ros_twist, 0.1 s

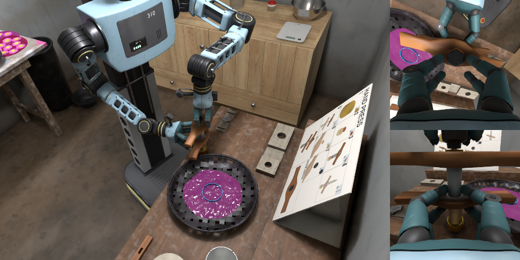R 411 -30 887, 88 48 0, 48 -88 0, 16, tips 19 -17 130, 19 15 129, -19 20 130, -19 -20 130. L 430 -16 985, -2 -1 -100, -64 77 0, 38, tips 18 27 131, 19 -27 131, -19 -27 131, -19 27 131. Base. Camera 1025 -522 1745, -55 42 -72, 67 74 -8

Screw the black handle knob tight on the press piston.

right_twist: {linear: {x: 0.000, y: 0.000, z: 0.000}, angular: {x: 0.00, y: 0.00, z: 0.00}}
right_gripper: {position: 0.001}
right_thumb: {thumb_x: 0.000, thumb_y: 0.000, thumb_z: 0.000}
right_index: {index_x: 0.000, index_y: 0.000, index_z: 0.000}
right_middle: {middle_x: 0.000, middle_y: 0.000, middle_z: 0.000}
right_ring: {ring_x: 0.000, ring_y: 0.000, ring_z: 0.000}
left_twist: {linear: {x: -0.039, y: 0.014, z: -0.003}, angular: {x: 0.01, y: -0.01, z: 2.06}}
left_gripper: {position: 0.038}
left_thumb: {thumb_x: 0.000, thumb_y: 0.000, thumb_z: 0.000}
left_index: {index_x: 0.000, index_y: 0.000, index_z: 0.000}
left_middle: {middle_x: 0.000, middle_y: 0.000, middle_z: 0.000}
left_ring: {ring_x: 0.000, ring_y: 0.000, ring_z: 0.000}
cmd_vel: {linear: {x: 0.000, y: 0.000}, angular: {z: 0.00}}
